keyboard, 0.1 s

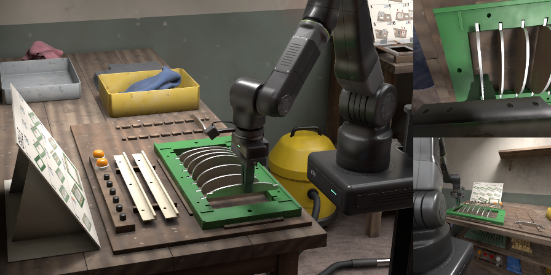R 98 695 1468, 0 100 0, -29 0 96, 5. Base. Camera 1625, 0 36 93, 100 0 0

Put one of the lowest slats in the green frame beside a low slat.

> f3 x5
